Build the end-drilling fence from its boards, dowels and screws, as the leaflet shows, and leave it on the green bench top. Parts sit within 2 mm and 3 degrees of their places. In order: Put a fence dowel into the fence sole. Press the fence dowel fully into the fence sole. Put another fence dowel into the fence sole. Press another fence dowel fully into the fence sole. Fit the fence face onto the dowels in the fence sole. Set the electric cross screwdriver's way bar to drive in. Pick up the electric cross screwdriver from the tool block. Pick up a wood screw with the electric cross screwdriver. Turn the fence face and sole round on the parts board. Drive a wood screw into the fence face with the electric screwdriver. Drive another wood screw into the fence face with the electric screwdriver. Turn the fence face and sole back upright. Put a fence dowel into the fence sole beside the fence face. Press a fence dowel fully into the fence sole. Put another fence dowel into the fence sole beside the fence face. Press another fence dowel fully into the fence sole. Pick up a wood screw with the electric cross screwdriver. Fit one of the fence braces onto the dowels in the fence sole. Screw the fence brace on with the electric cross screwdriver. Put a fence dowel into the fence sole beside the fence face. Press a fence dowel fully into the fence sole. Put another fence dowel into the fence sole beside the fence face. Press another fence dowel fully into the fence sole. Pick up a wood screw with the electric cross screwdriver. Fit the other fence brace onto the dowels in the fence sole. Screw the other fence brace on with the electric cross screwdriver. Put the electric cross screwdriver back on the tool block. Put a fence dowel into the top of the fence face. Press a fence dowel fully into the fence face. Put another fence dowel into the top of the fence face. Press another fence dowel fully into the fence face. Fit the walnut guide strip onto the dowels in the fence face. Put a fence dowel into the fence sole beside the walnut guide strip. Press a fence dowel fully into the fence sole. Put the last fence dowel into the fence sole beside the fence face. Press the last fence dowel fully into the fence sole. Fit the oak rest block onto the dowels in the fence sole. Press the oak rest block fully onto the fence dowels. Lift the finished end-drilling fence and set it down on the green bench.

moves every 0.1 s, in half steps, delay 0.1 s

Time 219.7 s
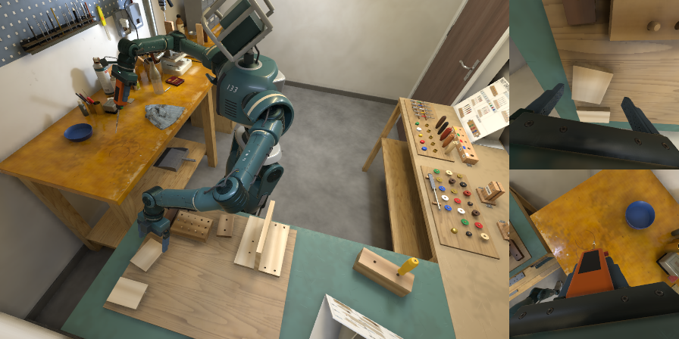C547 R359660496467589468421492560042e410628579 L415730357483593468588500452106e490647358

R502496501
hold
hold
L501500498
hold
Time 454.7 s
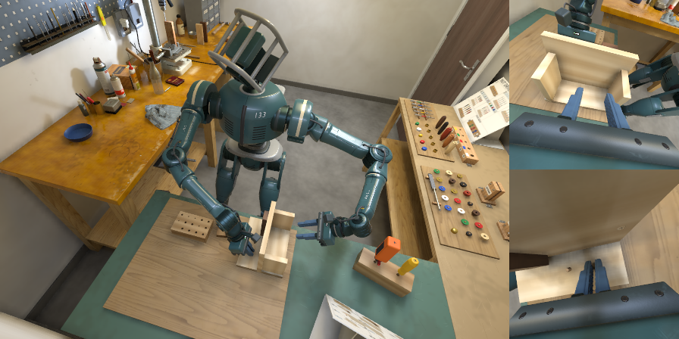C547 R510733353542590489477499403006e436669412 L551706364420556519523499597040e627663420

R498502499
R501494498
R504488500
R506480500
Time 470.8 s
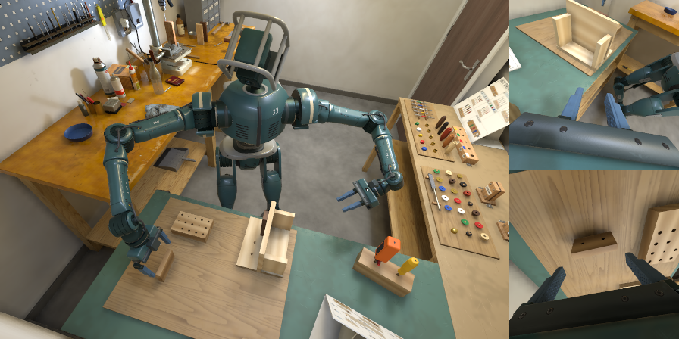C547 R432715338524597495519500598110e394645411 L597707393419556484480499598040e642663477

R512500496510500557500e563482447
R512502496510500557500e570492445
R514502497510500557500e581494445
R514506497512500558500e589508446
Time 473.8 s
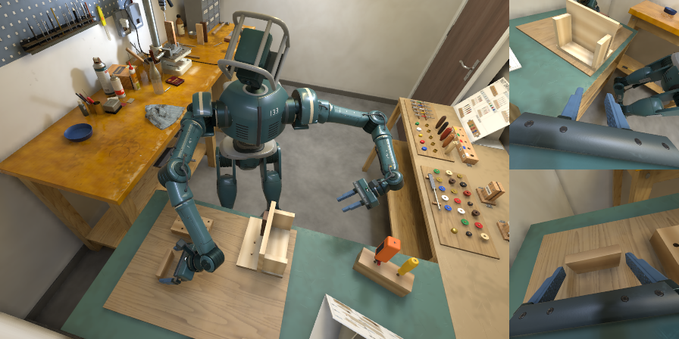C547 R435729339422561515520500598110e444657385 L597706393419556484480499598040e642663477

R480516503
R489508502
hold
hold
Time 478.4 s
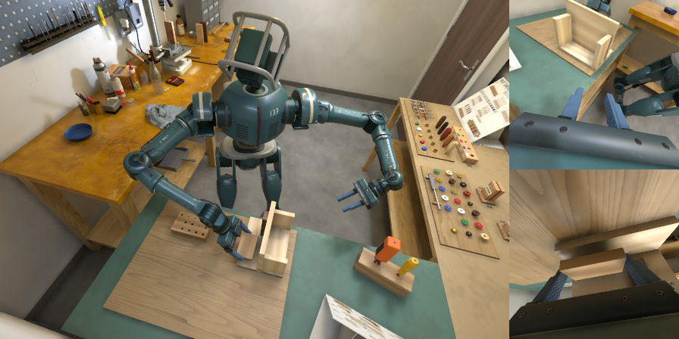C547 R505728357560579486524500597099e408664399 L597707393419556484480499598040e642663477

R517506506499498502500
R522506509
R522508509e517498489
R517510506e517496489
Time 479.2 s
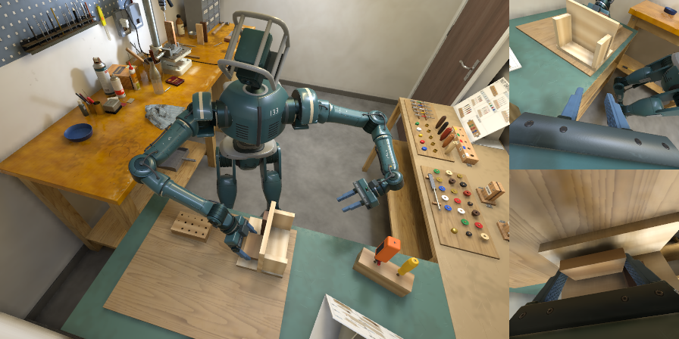C547 R511732359558580485523501597099e413665396 L597706393419556484480499598040e642663477

R499512502
R497512501
R497514501
hold
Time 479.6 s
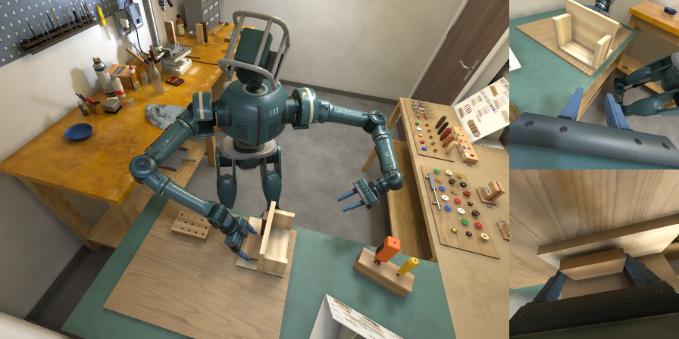C547 R511733359559579485523501597099e413666396 L597706393419556484480499598040e642663477

hold
R497508501501498503511
R497506501
R501496498
R503490499
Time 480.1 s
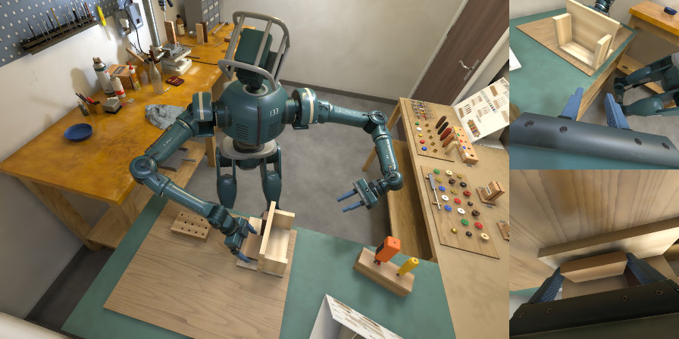C547 R511734359559580486523501597110e413666396 L597707393419556484480499598040e642663477

R507482498
R513476499
R513476499
R511480498
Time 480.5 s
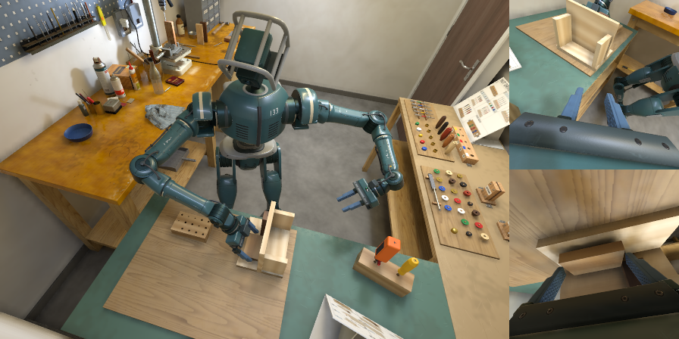C547 R513730359559580486522501597110e414665395 L597706393419556484480499598040e642663477

R507488498
hold
hold
R500500500500500500464
hold
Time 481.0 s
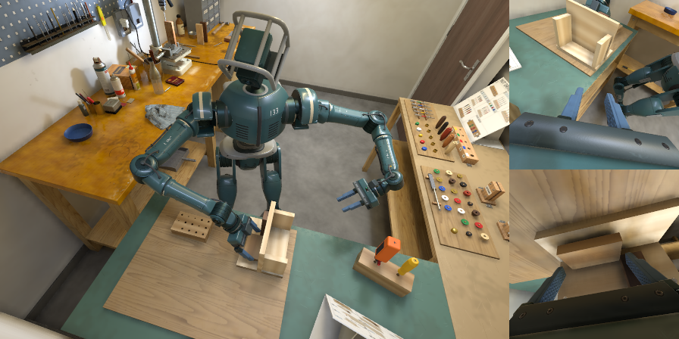C547 R514727358559580486522501597110e415663394 L597706393419556484480499598040e642663477

hold
hold
hold
hold
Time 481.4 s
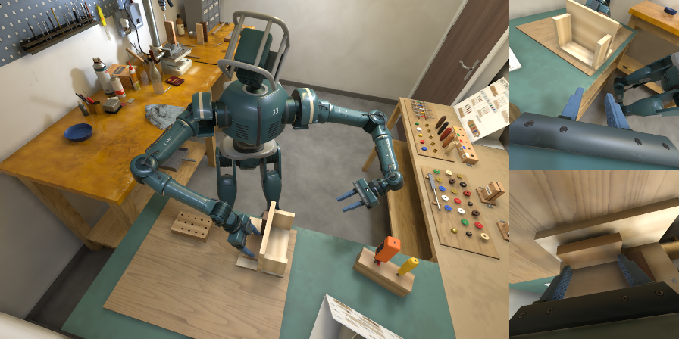C547 R514727358559580486522501597079e415663394 L597706393419556484480499598040e642663477

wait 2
R500502500
R500506500
R500510500
R500514500
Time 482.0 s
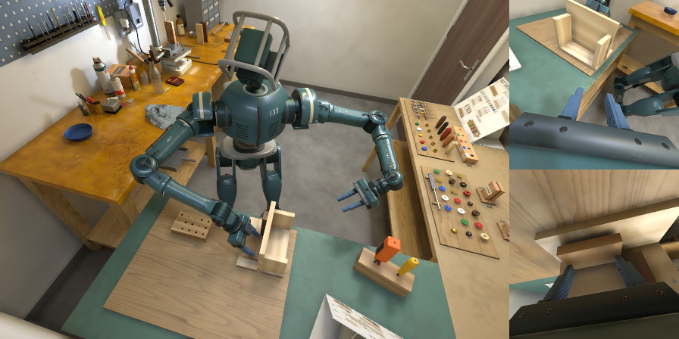C547 R514728358559580486522501597074e415664394 L597706393419556484480499598040e642663477

R500522500
R499534502
R499542502
R499548502
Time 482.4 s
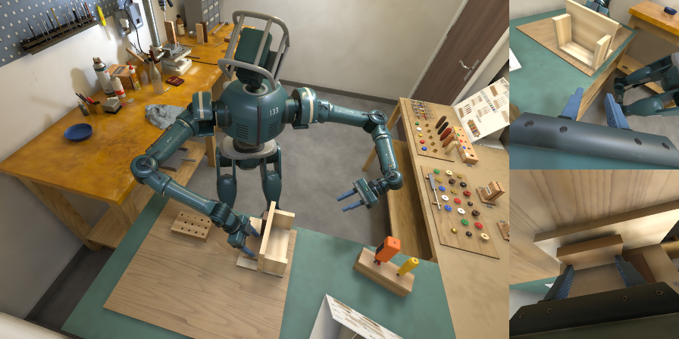C547 R514729358560579486522501597074e415665395 L597706394419556484480499598040e642663476

R499548502
hold
hold
R499554502
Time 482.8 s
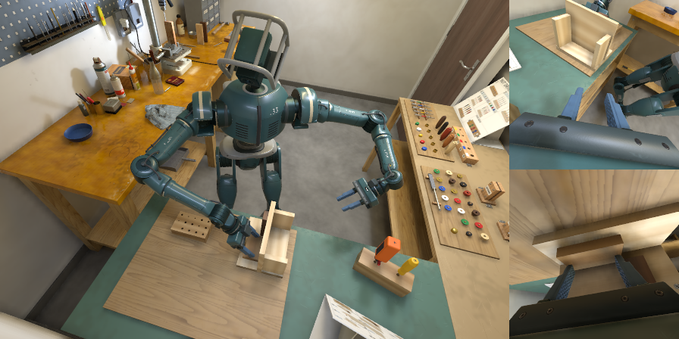C547 R514730358561578486522501597074e415666395 L597706394419556483480499598040e642663476

R499560502
R499558502
R499558502
hold
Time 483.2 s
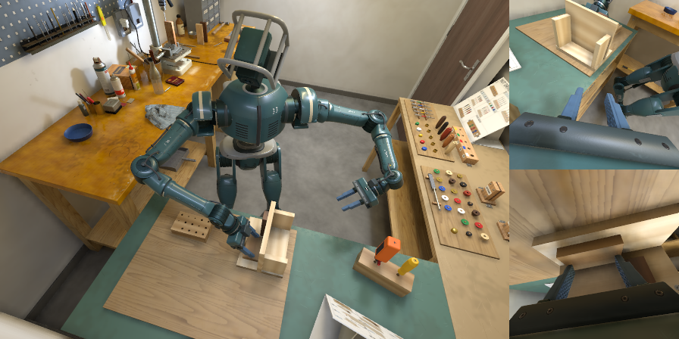C547 R514730358562577485522501597074e415666395 L597706394419556483480500598040e642663476

hold
R499560502
R499562502
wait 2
R499552502 L486498486506494496504
R499538502 L468492477510486491500
R497516501e507490494 L444484468515478484500
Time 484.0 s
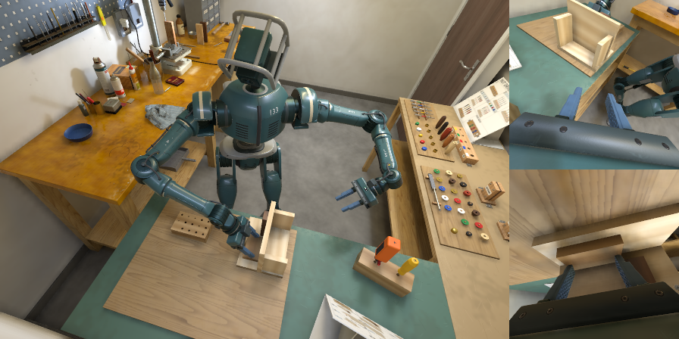C547 R514730358561578486522501597074e415666395 L595705393421558482477498597044e642663476

R490492503 L427478462520470480500
R480468503 L416474457524466477500
R469446503 L413472458524464477500
R451442499 L412476460524462475500
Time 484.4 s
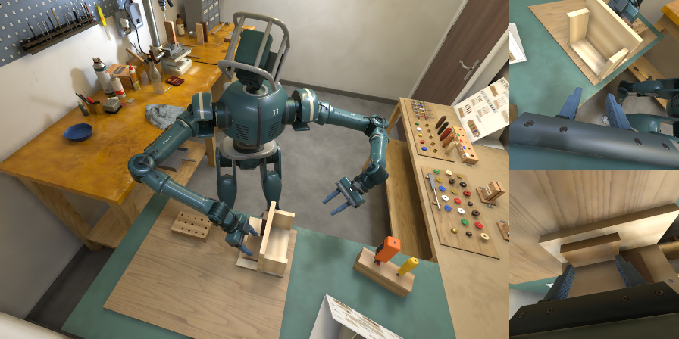C547 R511726359559580486522501597074e413663395 L579701385435573477456489589044e642664470

R434446492 L412482460524462475500e471492395
R418450486 L410484460524462475500e454486378
R410454483 L412486460524462475500
R405460481 L412492460524462475500
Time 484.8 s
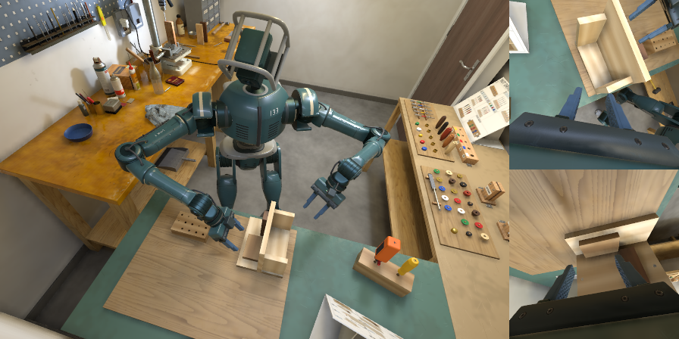C547 R496714357559580486522501597074e402658403 L560696377457587477432485571044e635663447

R401468479 L410494462524462475500
R399476479 L409496463524462475500
R398484481500502500500 L408498465524462475500
R398492481 L410502466524462477500
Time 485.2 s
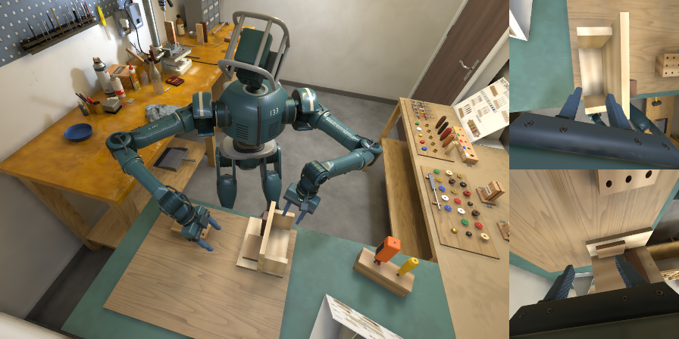C547 R474707353559579486522501598074e391656414 L540695368480597485412489547044e615658421

R403498480 L413502469522466476500
R423500484 L430502476518474481500
R448502491 L453502484511482487500
R476502495 L478502491504490495500
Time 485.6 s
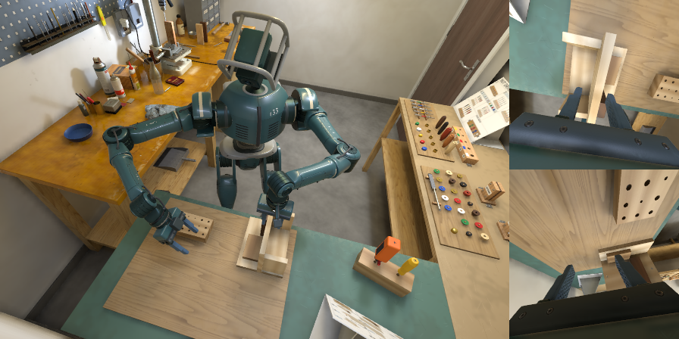C547 R456706350559579486523501597074e386656422 L524695363498600498403499525044e589652406

hold
L500502500
hold
R500500500
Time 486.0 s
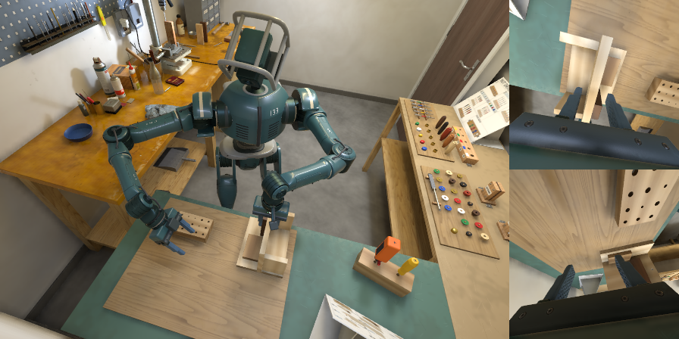C547 R454706350559579486523501597074e385656423 L522696362500600499402500522044e584651405

L500500500
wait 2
L501510503
L502524505
L503542508
L503554508502500501500
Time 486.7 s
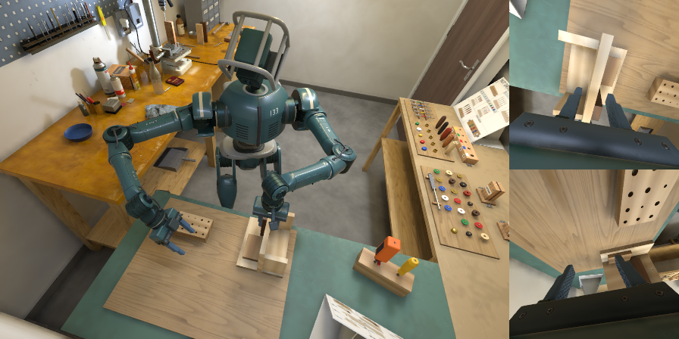C547 R454706350559579486523501597074e385656423 L522698363499600499403500522044e585653405

L502558505
L499554502
L500538500
L500522500
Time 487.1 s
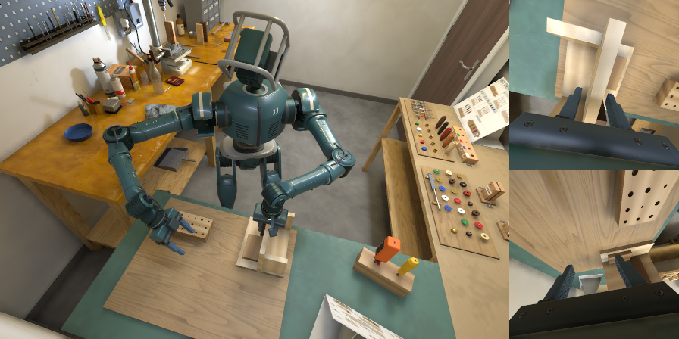C547 R454706349559579486523501597074e385656423 L523710364499600500403499522044e586659406

L500510500
hold
hold
hold
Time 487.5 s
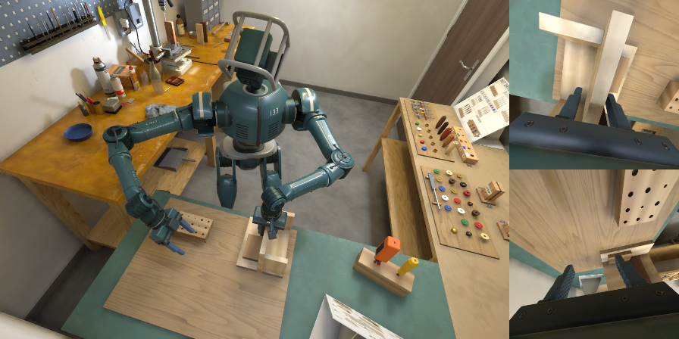C547 R454706349559579486523501597074e385656423 L523713364499600500403499522044e586660406

L500500500500502500460
L500500500500502500460
L500500500500500500462
hold
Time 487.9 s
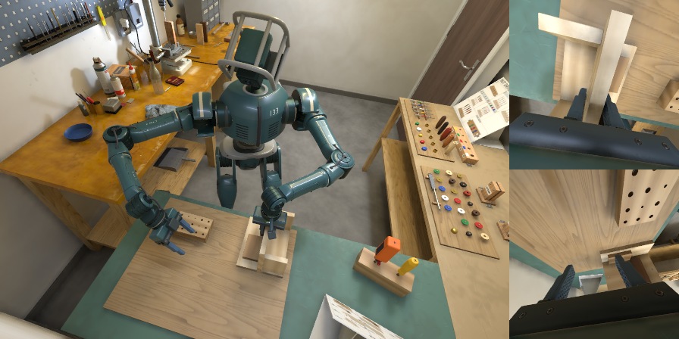C547 R454706349559579486523501597074e385656423 L523713364499600500403499523025e586660406

hold
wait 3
L500492500
L500480500
L505462498
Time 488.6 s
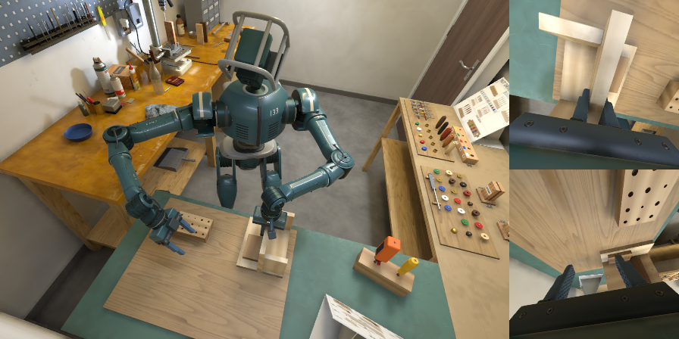C547 R454706349559579486523501597074e385656423 L523713364499600500403499523018e586660406

L514444497
L541438492498500499500
L570448486
L593466482
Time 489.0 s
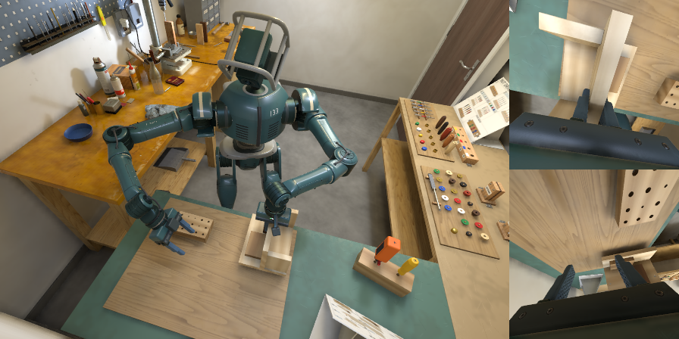C547 R454706349559579486523501597074e385656423 L527704363499600500403499523018e589656407

L603482481501502498500
L606490480
L606494480
L606500480500500500500
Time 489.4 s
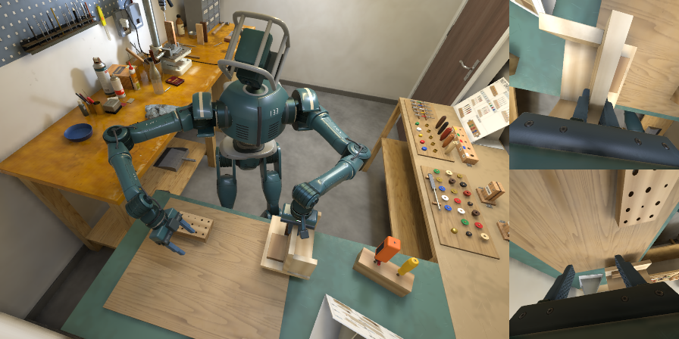C547 R454706349559579486523501597074e385656423 L548701358499600500403500524018e601654412

L605508482
L596520483
L583528484501502498500
L559534490
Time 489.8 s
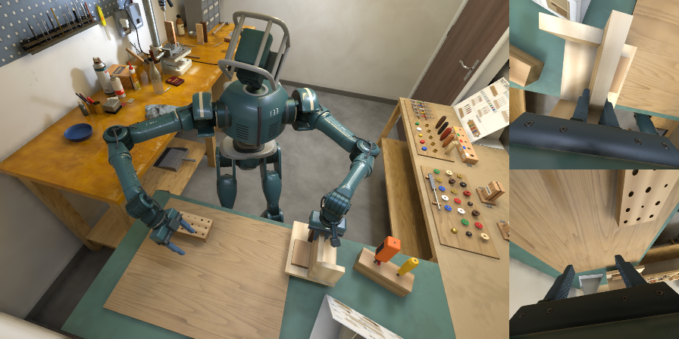C547 R454706349559579486523501597074e385656423 L570705354499600499403499525018e611656418

L534536496
L511530498
L501518498
L497506501
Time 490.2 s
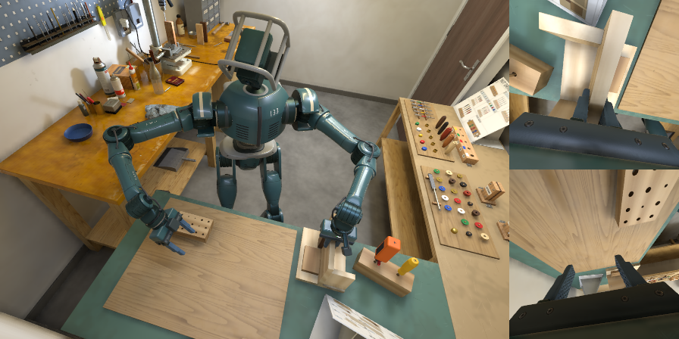C547 R454706349559579486523501597074e385656423 L580714352499600500403500526018e613660420

L499500502
L499500502
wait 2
L500492500
hold
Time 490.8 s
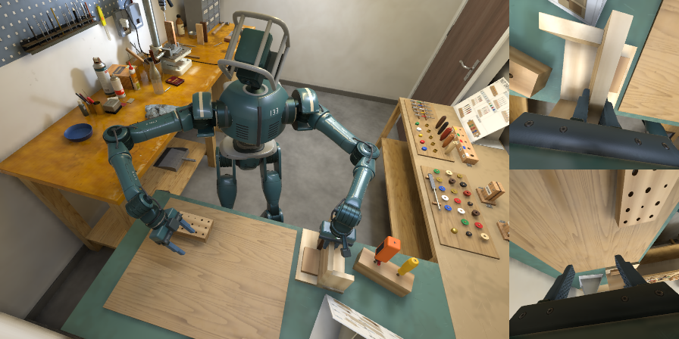C547 R454707349559579486523501597074e385656423 L579715352499600499403499526018e613660420

hold
hold
hold
hold
hold
L499492502
L499498502500500500526
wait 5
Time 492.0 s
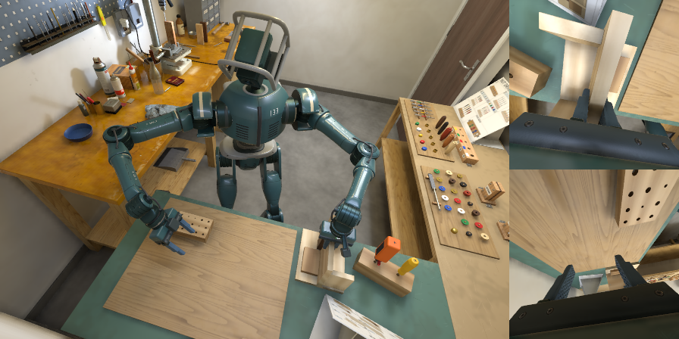C547 R454706349559579486523501597074e385656423 L579715352499600499403499526018e613660420

hold
hold
L500504500
L500506500
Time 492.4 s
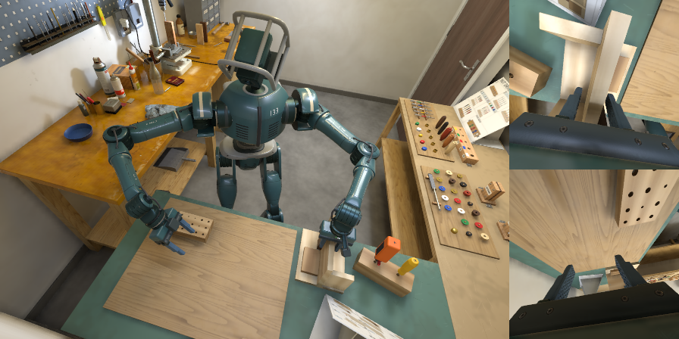C547 R454706349559579486523501597074e385656423 L579715352499600499403499526044e613660420

L500502500
L499482502
L499458502
L500436500
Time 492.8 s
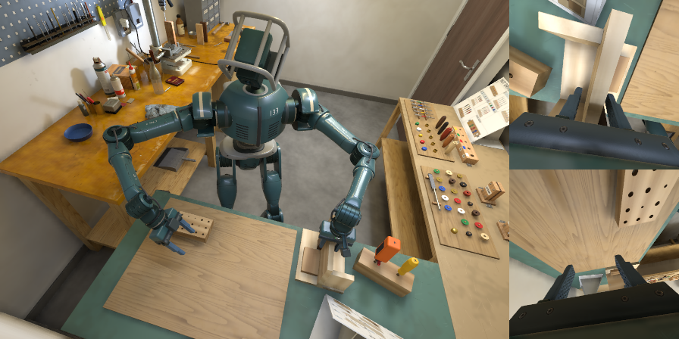C547 R454706349559579486523501597074e385656423 L579714352499600500403499526044e613660420

L500422500
L499416502
L499420502
L500438500
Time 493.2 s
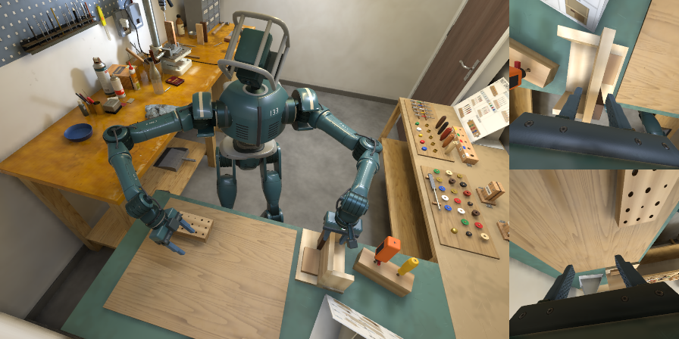C547 R454706349559579486523501597074e385656423 L579698352499600499403499526044e613653419

L500458500
L500480500
hold
L500500500
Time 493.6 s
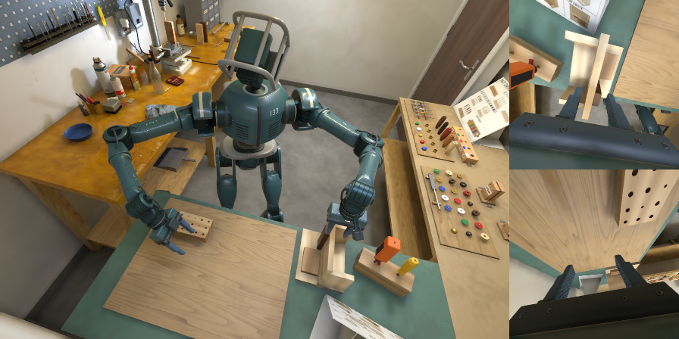C547 R454706349559579486523501597074e385656423 L579688352499600499403499526044e612648419

hold
hold
hold
hold
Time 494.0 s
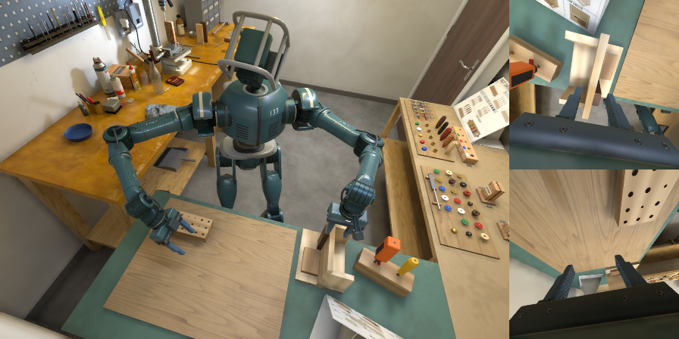C547 R454706349559579486523501597074e385656423 L579688352499600499403499526044e612648419

hold
hold
hold
hold
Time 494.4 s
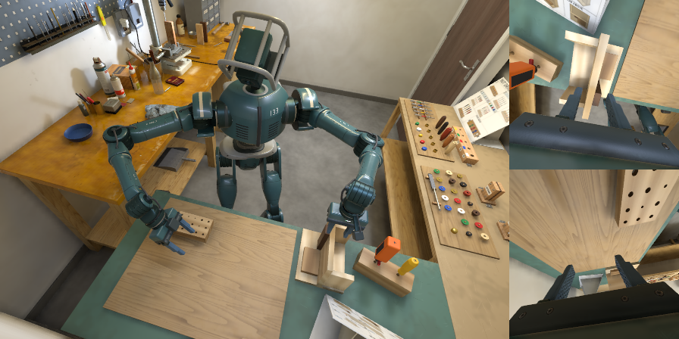C547 R454706349559579486523501597074e385656423 L579688352499600499403499526044e612648419

done
